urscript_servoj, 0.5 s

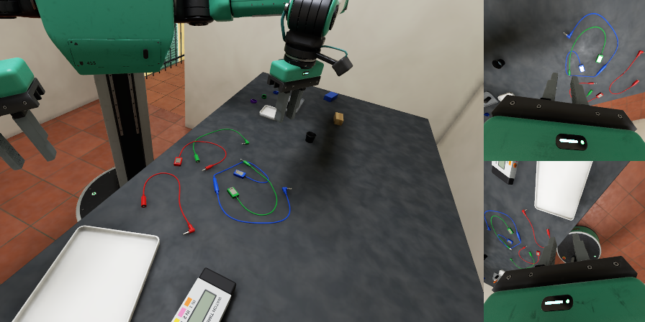R joints 98 42 -89 100 102 -84 63, 598 -157 208, 4 22 -98, -8 -97 -22, 32. L joints 111 57 -105 108 -79 89 -122, 554 311 191, 0 1 -100, 17 -99 -1, 26. Torso joints 589. Camera 972 -39 468, -67 41 -63, 43 90 13
servoj([1.7148, 0.7414, -1.5469, 1.7496, 1.7790, -1.4632, 1.0975]) # right
rq_move(181) # right
servoj([1.9299, 0.9952, -1.8399, 1.8763, -1.3826, 1.5504, -2.1229]) # left
rq_move(195) # left
set_torso([0.589])

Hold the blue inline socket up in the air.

servoj([1.6110, 0.6643, -1.5237, 1.8944, 1.6900, -1.1571, 1.4032]) # right
servoj([1.8005, 1.0128, -1.9227, 2.0611, -1.5407, 1.3840, -1.7906]) # left
set_torso([0.587])
